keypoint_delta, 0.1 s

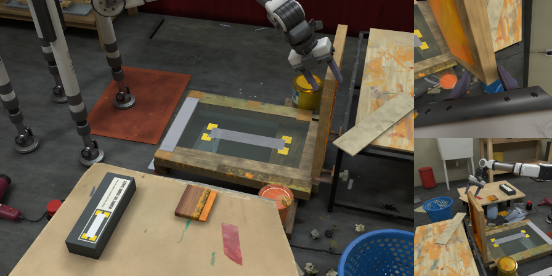R 287 870 1141, 50 85 -16, 81 -52 -27, 61. Base. Camera 1359, -3 68 73, 100 5 0

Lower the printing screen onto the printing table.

R452500516505497498495503502 B500500500
